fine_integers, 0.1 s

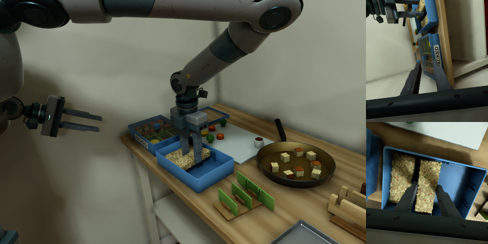R 316 -469 45, 1 0 -100, -71 -71 0, 49. L 375 -139 158, 42 -79 -44, -25 37 -89, 30. Base. Camera -441 -532 512, 91 10 -41, 7 -99 -9
31551,-46902,4517,-29010,11996,-84,4928,37500,-13883,15752,-6562,24014,-15052,2997,0,0,0

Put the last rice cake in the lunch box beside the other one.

31567,-46950,3288,-29009,11988,-95,4732,37538,-13880,15735,-6562,24014,-15052,2997,-3,2,3
